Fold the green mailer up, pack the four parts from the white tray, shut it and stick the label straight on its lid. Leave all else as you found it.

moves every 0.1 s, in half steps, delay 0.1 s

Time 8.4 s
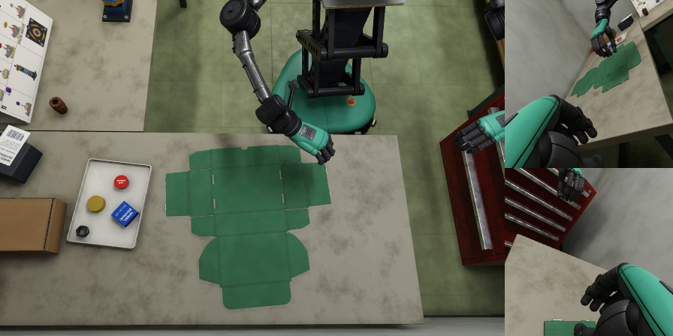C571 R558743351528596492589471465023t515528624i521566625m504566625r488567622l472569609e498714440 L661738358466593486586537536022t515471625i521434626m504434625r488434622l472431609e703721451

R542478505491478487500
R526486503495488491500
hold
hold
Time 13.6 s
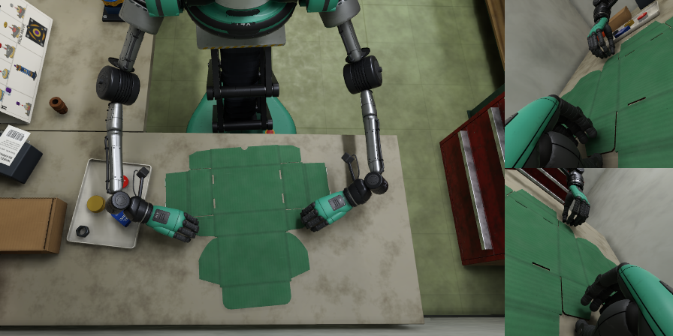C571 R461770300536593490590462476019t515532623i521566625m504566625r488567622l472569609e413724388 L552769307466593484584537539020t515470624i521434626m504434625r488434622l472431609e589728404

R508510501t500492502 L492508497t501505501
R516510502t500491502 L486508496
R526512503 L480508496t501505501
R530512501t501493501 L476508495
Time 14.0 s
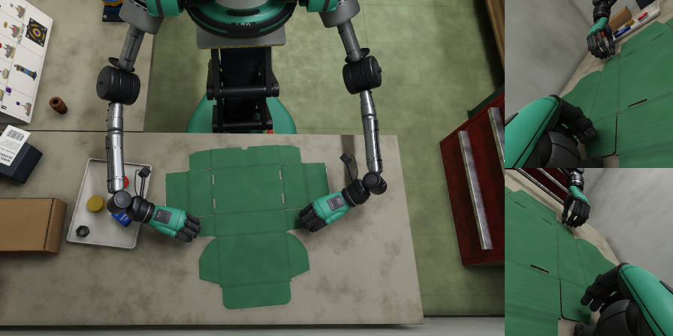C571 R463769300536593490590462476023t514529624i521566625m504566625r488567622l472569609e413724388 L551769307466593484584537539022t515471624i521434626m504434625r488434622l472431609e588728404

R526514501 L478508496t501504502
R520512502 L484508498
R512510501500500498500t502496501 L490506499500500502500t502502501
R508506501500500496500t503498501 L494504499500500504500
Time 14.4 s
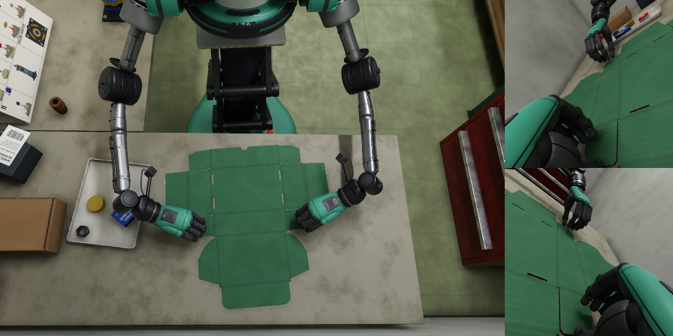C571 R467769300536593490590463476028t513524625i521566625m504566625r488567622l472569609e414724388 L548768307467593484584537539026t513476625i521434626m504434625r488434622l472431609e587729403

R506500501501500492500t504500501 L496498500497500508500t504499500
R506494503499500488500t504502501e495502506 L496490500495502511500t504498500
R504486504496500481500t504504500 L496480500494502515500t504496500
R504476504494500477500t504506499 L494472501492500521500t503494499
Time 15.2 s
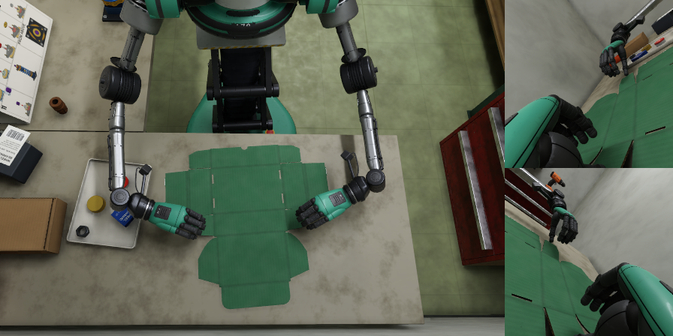C571 R468761300555582484579442479037t512515626i521566625m504566625r488567622l472569609e413727391 L546760307448582475574558535033t513483626i521434626m504434625r488434622l472431609e587732406

R532476505499498490500t507523496 L470476499497502508500t506480497e498504500
R528490501502500502500t508525495 L474488497502502498500t506478496e504496498
R510506497507500513500t509524495 L494506495509500489500t506481496
R489516493508500519500t506513497 L517516496512500481500
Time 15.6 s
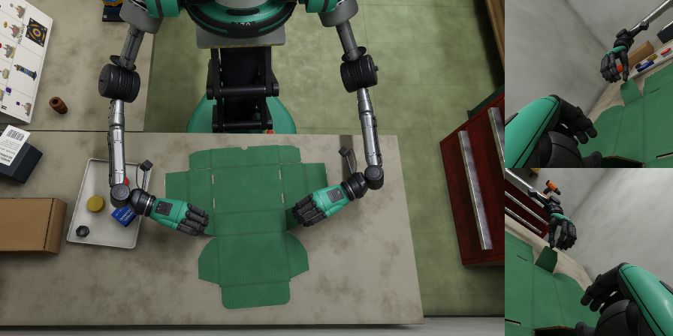C571 R471755301557581484578441479016t516535622i521566625m504566625r488567622l472569609e412727392 L543754307447581474573559534014t516464622i521434626m504434625r488434622l472431609e587732407

R474516495506500517500t503503500 L530514499508500485500t502500500
R472512499t500497502 L530510503503500492500t500503501
R480506500t497490503 L520504502t497509503
R492500499500500500500t495488503 Lt496510503
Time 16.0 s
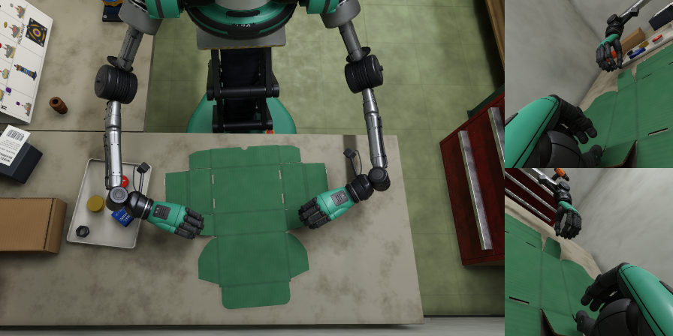C571 R466758300549586487583450477011t520541621i521566625m504566625r488567622l472569609e411725390 L549758307455587478578550537012t519462622i521434626m504434625r488434622l472431609e590729406

Rt496489502 Lt497509502
Lt498505501
R504500502500500502500t499497501
R521496508501500506500 L502502502502502496500
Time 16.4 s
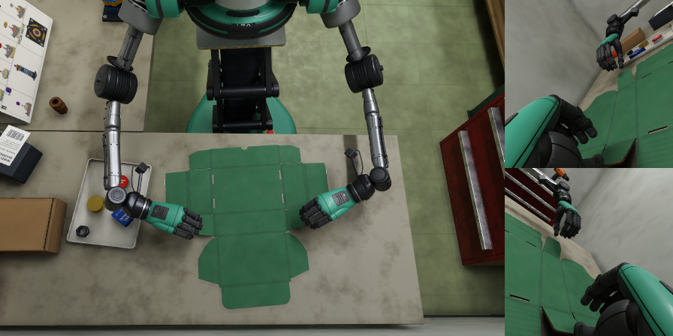C571 R466758300549586487583450477023t516529624i521566625m504566625r488567622l472569609e411724390 L549758307455586478578550537022t515472624i521434626m504434625r488434622l472431609e590729406

R543496515503500512500 L504506500505502494500
R568502520504500519500e500498498 L508520501503500494500
R588512522506500519500e509498491 L510534501
R591526518503500512500 L512540501
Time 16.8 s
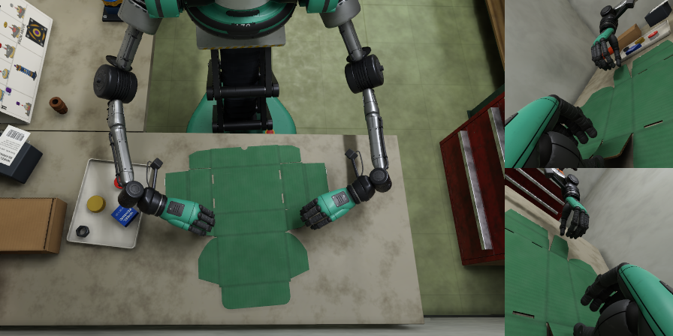C571 R476759303540591489588459476023t515528625i521566625m504566625r488567622l472569609e410724390 L550760307457588480580547537023t515472625i521434626m504434625r488434622l472431609e590728405

R581538511 L510534501
R554544506500500500500 L506520501
R528542503 L500508500
R508532503 L492502499
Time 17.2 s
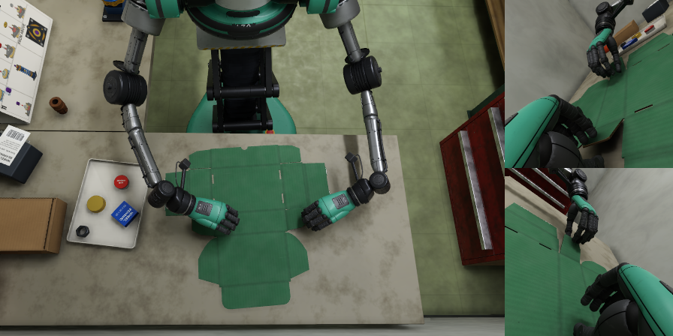C571 R491767305536593491590463476023t515528625i521566625m504566625r488567622l472569609e417727388 L552766307457588480580547537023t515472625i521434626m504434625r488434622l472431609e589730405

R502520502 L482500500
R500518502 L472496499
R502516500t499496501 L466490496500500502500
L464472494500500504500
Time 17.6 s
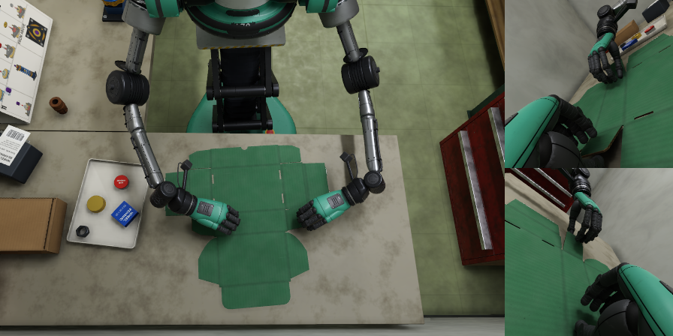C571 R491769305536593490589462476020t515532623i521566625m504566625r488567622l472569609e418728389 L547766307457588480580547537023t515472625i521434626m504434625r488434622l472431609e588730405

Rt499494501 L464456494497500506500
Rt499493501 L456452493497500506500
L446462494497500506500
Rt499492502 L436476493497500506500
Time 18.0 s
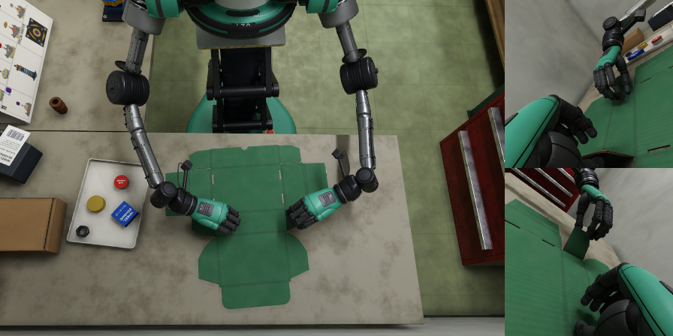C571 R491769305536593490589463476020t515531623i521566625m504566625r488567622l472569609e418728388 L539757306454586479578550536024t515474625i521434626m504434625r488434622l472431609e587731405

L432494493497500508500t500498499
Rt499492502 L433512491497500508500t501498499e473508493
Rt499491502 L439530491497500506500t501497499
L451542493498500504500
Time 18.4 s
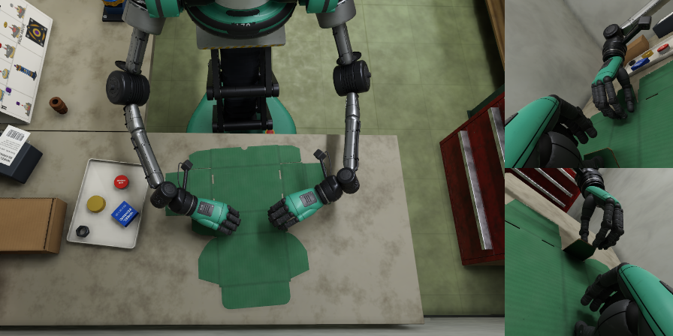C571 R491769305536593490589463476021t515530623i521566625m504566625r488567622l472569609e418728388 L525757305450584477576555535023t515473624i521434626m504434625r488434622l472431609e582733404

Rt498491502 L460550496500500504500
Rt498490502 L476540497500500504500
L488526499
Rt498489503 L498514498
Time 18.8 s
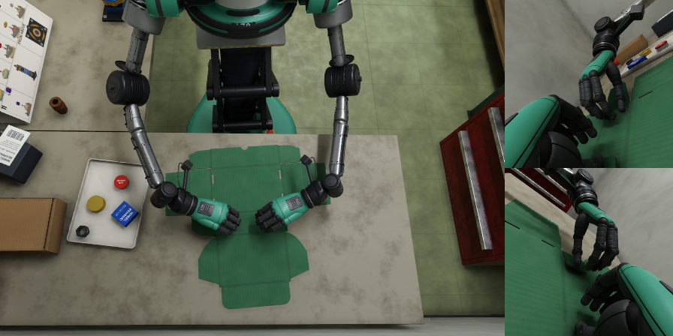C571 R491769305536593490589462476021t515530624i521566625m504566625r488567622l472569609e419728388 L517765305448582476575557534021t515471624i521434626m504434625r488434622l472431609e575735403

L500506498t500501501
L500504498500500500500
Rt498489502 Lt500503501
R498516500t499488501 Lt500503501
R494496499 Lt500504501
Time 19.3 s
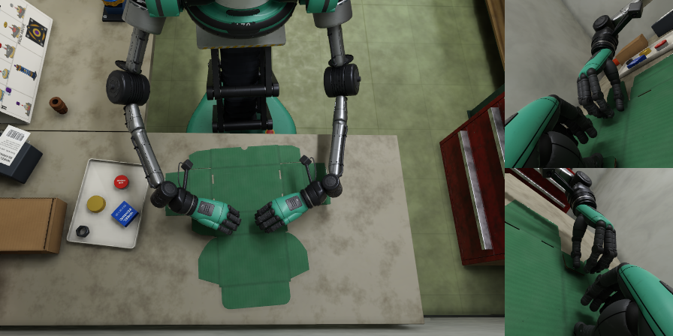C571 R491769305536593490589462476022t515530625i521566625m504566625r488567622l472569609e419728388 L517766305448582476574557534020t515469624i521434626m504434625r488434622l472431609e575735403

R486474498
R464448494t499490501 Lt499505501
R442434494t500503499 L498504500t498506501
R422446492500500498500t501508499 Lt498507501
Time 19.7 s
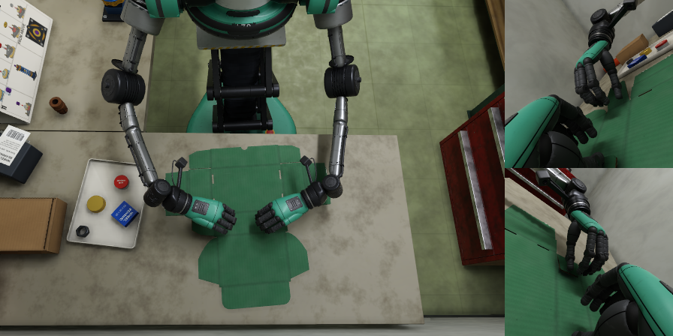C571 R486761305536593490589463476033t514518626i521566625m504566625r488567622l472569609e415726389 L517766304448582476574557534020t517469624i521434626m504434625r488434622l472431609e575735403

R411468488498500496500t501509499 Lt498507501
R413496483497500490500 Lt498507501
R426518482498500484500
R447534484498500486500
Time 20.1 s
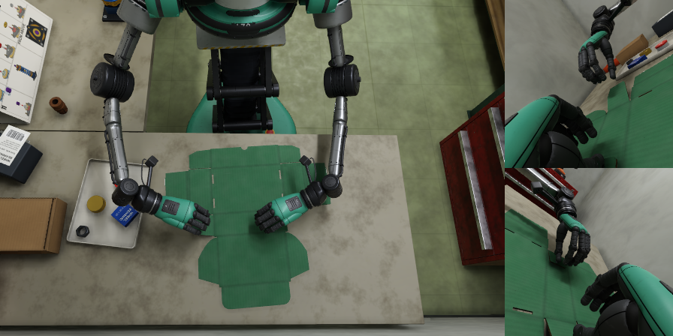C571 R469756302541590488587457476024t515527625i521566625m504566625r488567622l472569609e408723391 L517765304448582476574557534021t516471624i521434626m504434625r488434622l472431609e575735403

R469544491 Lt497507501
R486546496
R496540498500500500500e509502495
R512528499 Lt497508501
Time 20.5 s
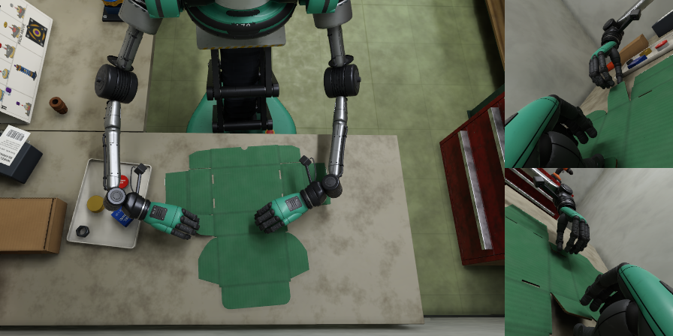C571 R463765300546588488585453477024t515527625i521566625m504566625r488567622l472569609e411725391 L517765304448582476574557534021t516471624i521434626m504434625r488434622l472431609e575735403

R526510501
R534488504500500498500 Lt497508501
R536466504
R542454503498500496500
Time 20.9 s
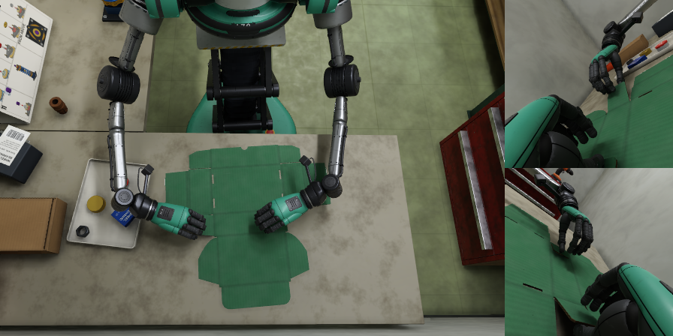C571 R468765301547588488585452477024t515527625i521566625m504566625r488567622l472569609e412726390 L517765304448582476574557534022t516471624i521434626m504434625r488434622l472431609e575735403

R550452503497500494500 Lt496508501
R562464505499500492500t500501499
R570480506499500492500 Lt496509501
R572500506499500492500
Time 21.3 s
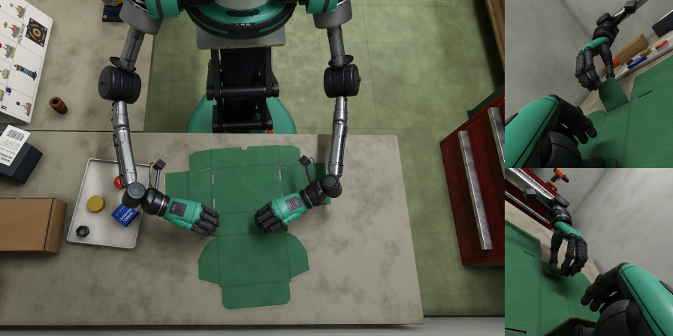C571 R480757302550585487582448477025t515526625i521566625m504566625r488567622l472569609e413727391 L517765304448582476574557534022t515471624i521434626m504434625r488434622l472431609e575735403

R570520506499500494500
R560538506499500494500t501502499
R548548505499500494500t501502500e530516501
R530542503t501502500
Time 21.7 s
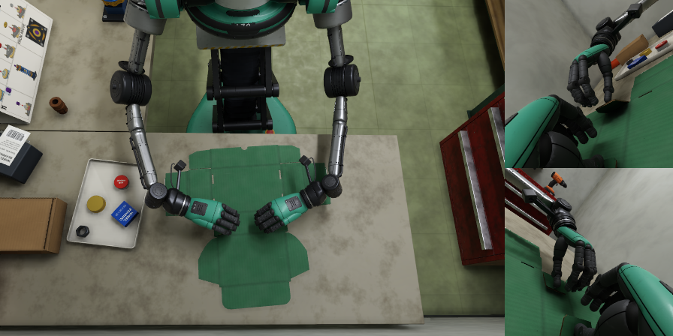C571 R493761303554583486580444478023t515528624i521566625m504566625r488567622l472569609e420730390 L517765304448582476574557534022t515472624i521434626m504434625r488434622l472431609e575735403

R516528500498500498500
R506516501 Lt496509501
hold
Rt500498501
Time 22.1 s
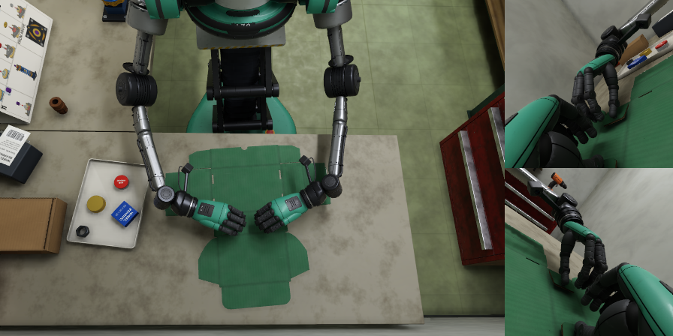C571 R497766303556582485579442479021t515531624i521566625m504566625r488567622l472569609e423732390 L517765305448582476574557534022t515472624i521434626m504434625r488434622l472431609e575735403

hold
R502500498t500497501 L502504500
R502488502502500504500t500496501 L500492502500500496500t496510502
R501472508501500506500t500496501 L501476508503500494500
R494452519503500510500t500496500 L504452521505500490500t499506501
R484442534502498514500 L508438537505502487500t501501500
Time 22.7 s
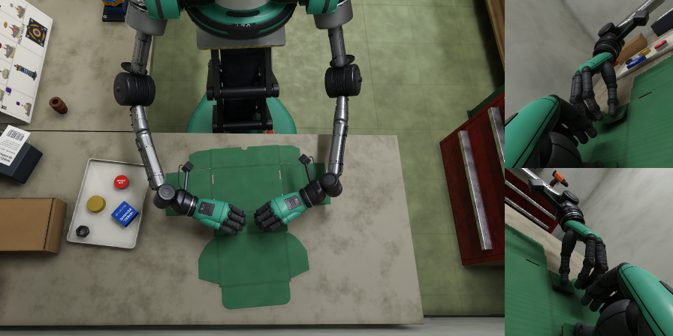C571 R497764304554583486580444478023t515528625i521566625m504566625r488567622l472569609e421731391 L517763305450583477576555535030t512479626i521434626m504434625r488434622l472431609e577735403

R466448551502496514500t500499500 L522446557505504487500t503495499
R451464565504494515500t500501500 L536464572505506487500t503492499
R440478572505492513500t500502500 L547476582505508489500
R433484575503490512500e423476546 L551482586505510489500
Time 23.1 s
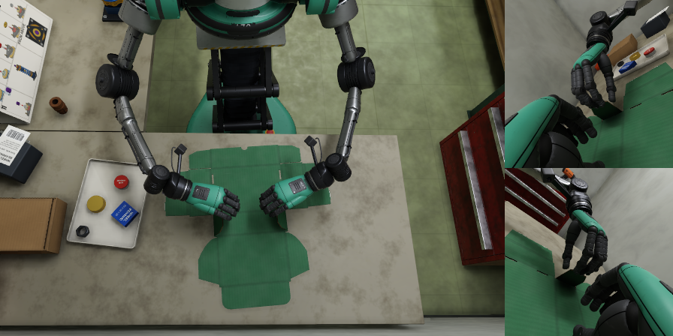C571 R490754314545589489586454479025t515526625i521566625m504566625r488567622l472569609e408728395 L522753316458589481581546535027t514477625i521434626m504434625r488434622l472431609e588734409

R431494575503490510500e426472550 L553494588507510491500
R432502573503488508500 L553504586505512492500
R434518571503486506500 L551520584505514494500
R434536569502484502500 L552536580502516496500
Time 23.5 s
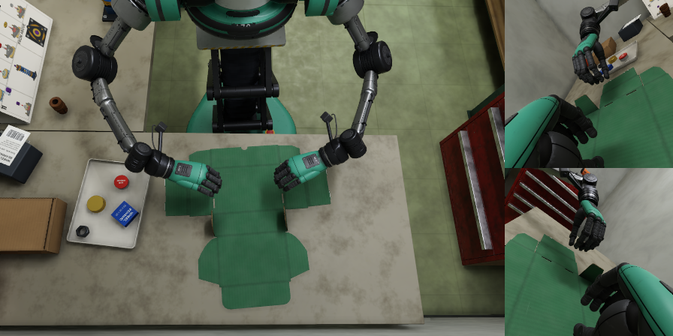C571 R476752330538592493591461484024t515528625i521566625m504566625r488567622l472569609e393723406 L533751334464592486587539531023t514473625i521434626m504434625r488434622l472431609e600732422

R435548565502482500500 L552546576502518500500
R437550562500482500500 L551550572502518500500e530486560
R450548551500486500500 L542548559500516500500e521486547
R464544538500490500500 L529544543500512500500
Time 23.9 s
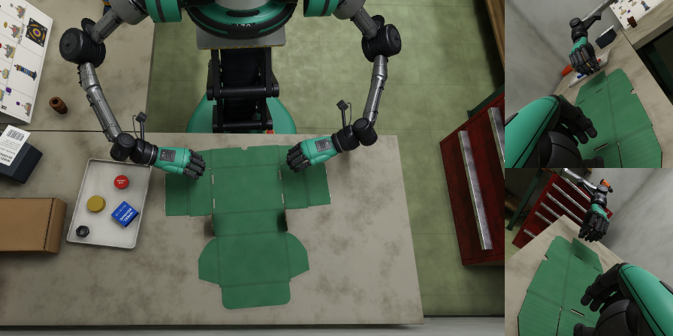C571 R463761345538593498592462495024t515528625i521566625m504566625r488567622l472569609e385719418 L543760351464593492590537521023t514473625i521434626m504434625r488434622l472431609e608730436

R480538520502494500500 L515540526
R491534507502496500500 L505534511
R500526502 L500524502
R502516500 L500514500
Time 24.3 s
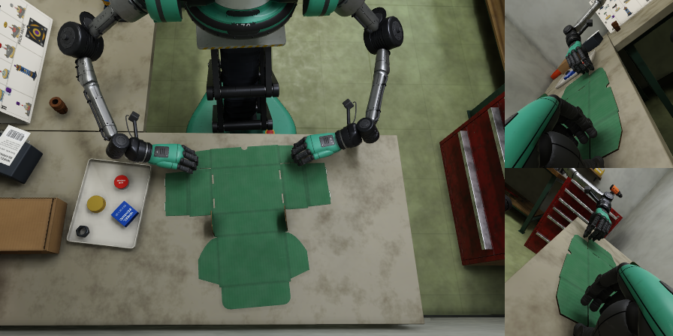C571 R458769350538593500593462499023t515528625i521566625m504566625r488567622l472569609e384720421 L547768357463593493591537516023t514473625i521434626m504434625r488434622l472431609e609729441

L500512500
Rt500496501 Lt501502500
Rt500494501
hold
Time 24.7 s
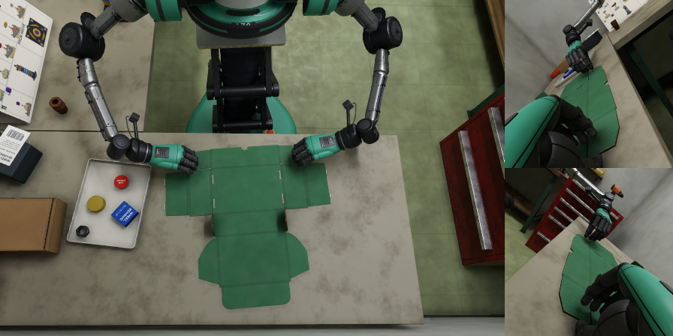C571 R458770350538593500593462500019t515532623i521566625m504566625r488567622l472569609e384720421 L548769357464593493592537516020t514470624i521434626m504434625r488434622l472431609e608729441

Rt500493502 L496508500t501504501
R508510501t500492502 L490508499t501505501
R516508502t500491502 L482506500
R526510503 L476506499t501505502
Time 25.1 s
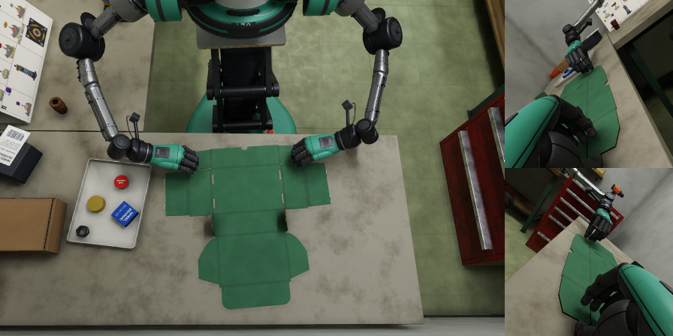C571 R458770350537593500593463500021t515530624i521566625m504566625r488567622l472569609e384720421 L547769357464593493592537516021t515471624i521434626m504434625r488434622l472431609e608730441

R532508503t500492502 L472506499
R526508505 L478504498t501504502
R518508504 L486504498
R510506501500500496500 L492502499499500506500
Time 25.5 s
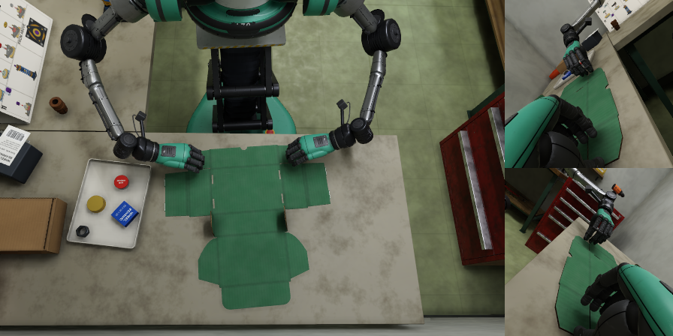C571 R462769351537593500593463500027t514524625i521566625m504566625r488567622l472569609e385721420 L543768357464593493592537516025t515475625i521434626m504434625r488434622l472431609e607730440

R506500501501500492500t502499501 L494496499499500508500
R506492501502500486500t502501501 L496490500499500512500t502498499
R504484500502500482500t503503500 L496482500498500518500t502496499
R504474502501500476500t503506499e501506508 L496472502497500524500t501494499
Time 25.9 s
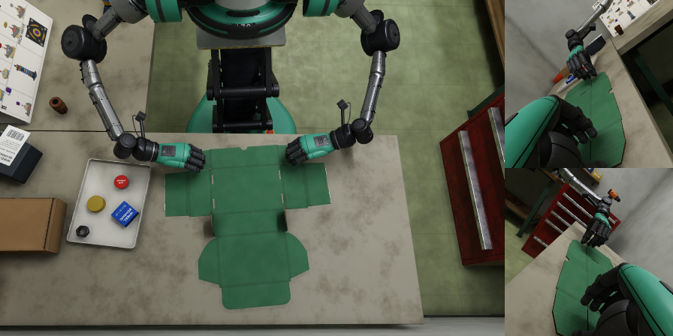C571 R464767351542591500591458500032t514519626i521566625m504566625r488567622l472569609e385722421 L542767357459591492589542516030t515479626i521434626m504434625r488434622l472431609e607731441

R506468503499500472500t502509498 L494466501495500528500t501491498
R512464503499500470500t502513498 L488464501495500530500t501489498
R520464504501500470500t502516498 L480464498495500528500t502486497
R528470503t502521497 L474470497t502482497
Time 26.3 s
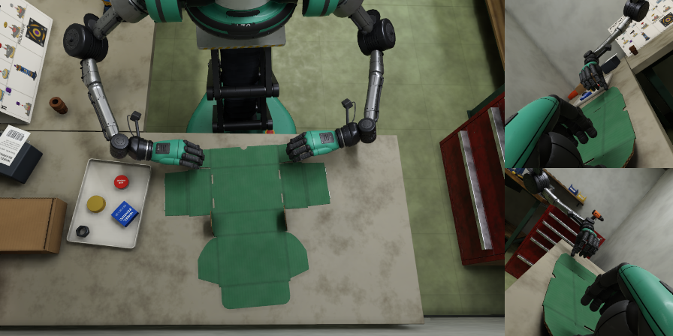C571 R464760351558582499582442500038t514513626i521566625m504566625r488567622l472569609e385723423 L541759357443581490580558514034t515484626i521434626m504434625r488434622l472431609e605733443

R530478503501500494500t503525496 L472478497499502506500t502479497
R518492502501500508500t503528495 L486494498503502492500t502477496
R498508498502500518500t503527495 L506510499504500482500t501483497
R480516496502500516500t503517496 L526516501504500482500
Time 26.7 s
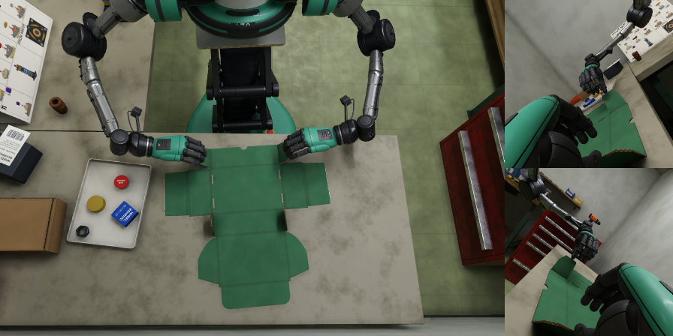C571 R466755351556583499583444500018t515533623i521566625m504566625r488567622l472569609e385722423 L539755357444583490581556513014t516464622i521434626m504434625r488434622l472431609e605733442

R472514497501500510500t502506499 L534512504503500488500t500499500
R478508500t499492502 L524506503t499508502
R490502501t498486504 Lt499511503e508490501
Rt498487503 Lt499510502
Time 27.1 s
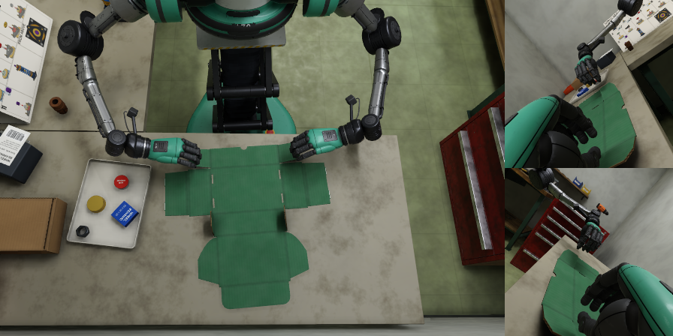C571 R462758351550587500587450499013t517539622i521566625m504566625r488567622l472569609e383720423 L544757357450586492585550515014t516464623i521434626m504434625r488434622l472431609e608730442

Rt499492502
R504500498500500502500 L502502500500500498500
R522500498499500508500 L506506503500500496500
R547502497498500514500 L508512503501500494500
